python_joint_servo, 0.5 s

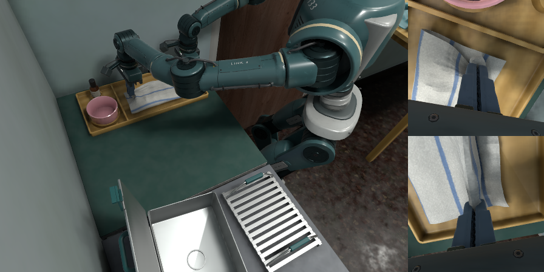R joints 74 -5 -91 63 74 -81 16, 477 100 849, 4 4 -100, 81 -59 1, 2. L joints 77 30 -89 54 -100 78 -94, 605 276 847, 4 7 -100, 87 -50 0, 2. Torso joints 401. Base. Camera 71 859 1617, 22 -55 -80, -89 -44 6
right.servo_j([1.300, -0.095, -1.584, 1.103, 1.295, -1.410, 0.271])
right.gripper.move(0.002)
left.servo_j([1.347, 0.525, -1.562, 0.949, -1.750, 1.369, -1.646])
left.gripper.move(0.002)
torso.move(0.401)
base.move(0.000, 0.000, 0.000)

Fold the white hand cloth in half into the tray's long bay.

right.servo_j([1.264, -0.107, -1.602, 1.072, 1.268, -1.376, 0.264])
right.gripper.move(0.005)
left.servo_j([1.311, 0.517, -1.567, 0.929, -1.761, 1.322, -1.641])
left.gripper.move(0.000)
